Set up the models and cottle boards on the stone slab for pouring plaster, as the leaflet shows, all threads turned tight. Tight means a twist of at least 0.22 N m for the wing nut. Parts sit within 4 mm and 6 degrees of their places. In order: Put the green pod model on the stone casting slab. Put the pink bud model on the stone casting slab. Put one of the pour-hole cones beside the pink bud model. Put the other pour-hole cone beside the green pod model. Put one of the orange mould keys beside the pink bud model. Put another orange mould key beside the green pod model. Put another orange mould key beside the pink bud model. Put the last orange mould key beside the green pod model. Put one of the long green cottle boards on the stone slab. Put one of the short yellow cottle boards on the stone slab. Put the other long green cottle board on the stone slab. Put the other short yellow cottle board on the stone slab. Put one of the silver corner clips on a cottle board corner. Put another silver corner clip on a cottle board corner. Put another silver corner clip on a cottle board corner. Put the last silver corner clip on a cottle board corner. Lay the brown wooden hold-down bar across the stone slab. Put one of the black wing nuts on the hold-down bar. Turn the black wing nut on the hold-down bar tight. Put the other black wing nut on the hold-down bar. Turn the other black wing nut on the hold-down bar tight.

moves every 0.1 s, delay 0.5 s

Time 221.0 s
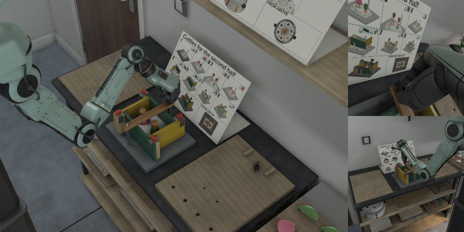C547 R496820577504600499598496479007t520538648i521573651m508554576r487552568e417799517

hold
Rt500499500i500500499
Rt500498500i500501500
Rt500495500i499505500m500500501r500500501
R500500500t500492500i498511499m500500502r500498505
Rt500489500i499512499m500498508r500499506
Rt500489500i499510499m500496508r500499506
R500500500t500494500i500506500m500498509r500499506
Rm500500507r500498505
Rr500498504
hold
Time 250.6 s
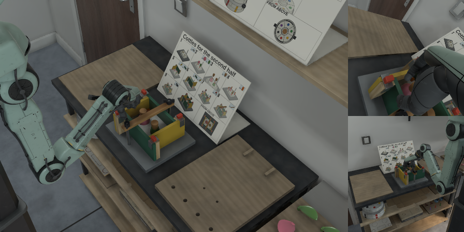C547 R454820560501600503522497597012t513540645i520590650m508552590r487548579e394809484

R507458508505500496500t501487500i500510500
R511461513505500496500t500488500i500511500
R513471516505500497500t500490500i500510500
R511482515504500498500i500506500
R506492508
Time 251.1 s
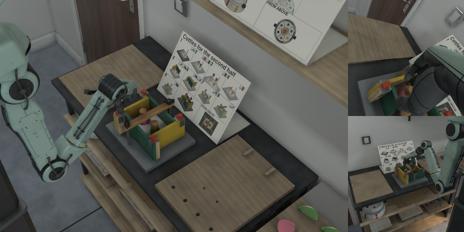C547 R452809560503600505521495598027t518525648i520590650m508553590r487548579e397808486

hold
hold
hold
hold
hold
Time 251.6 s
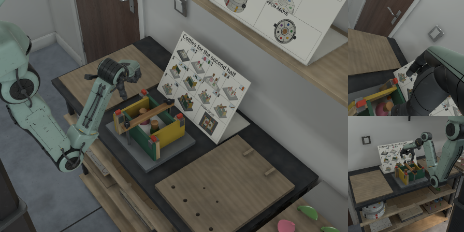C547 R458791567509599514520484597052t519508649i519605650m508553590r487548579e409806496

hold
hold
hold
hold
hold
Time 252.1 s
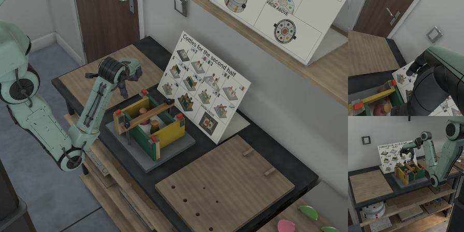C547 R458791567509598515520484597053t519507648i520605650m508553590r487548579e409806496

hold
hold
hold
hold
hold
